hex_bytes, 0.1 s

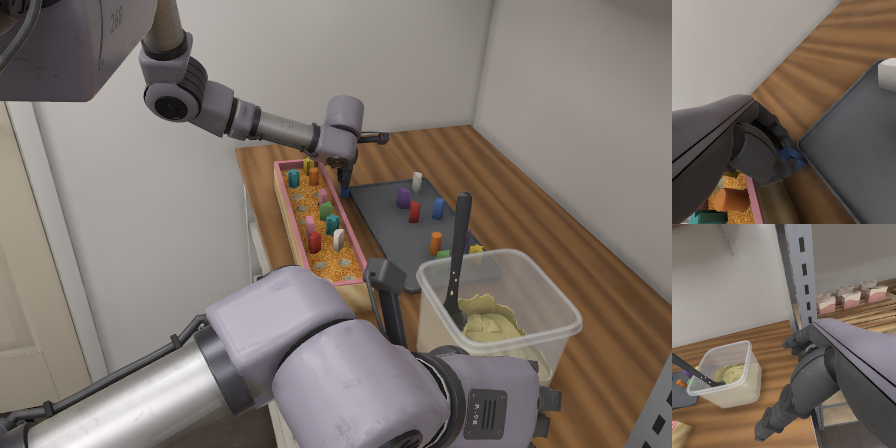R 127 401 359, 2 68 73, 99 7 -9, 96, tips 15 -12 123, 26 105 124, 5 106 125, -16 106 122, -40 102 103. L 38 652 1142, 0 100 0, 4 0 -100, 13, tips 15 -32 124, 22 -60 125, 5 -59 125, -11 -40 63, -27 -38 57. Base. Camera 698, 1 56 83, 100 -3 0

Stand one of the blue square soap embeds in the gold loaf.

8008008008008008000008008008008008008008008008008008008008008008007F081773B7FF80281CFFF8008008008008008008008008008008007F2800800800800800800
